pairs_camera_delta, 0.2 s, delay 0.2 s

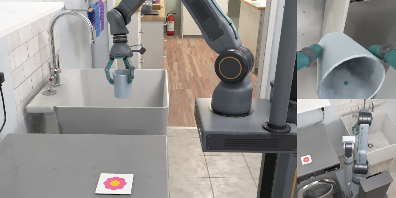R -104 -77 1447, 6 99 8, -33 9 -94, 72, tips 0 -47 146, 37 21 146, -38 22 146. Camera 577, 0 -93 -36

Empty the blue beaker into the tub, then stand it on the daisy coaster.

position x=+1 y=-40 z=+98 rotation rx=+13.3 ry=+4.2 rz=-3.0 grip=-14 thumb thumb_x=+0 thumb_y=+15 thumb_z=-3 index index_x=-19 index_y=-11 index_z=-5 middle middle_x=+21 middle_y=-12 middle_z=-6
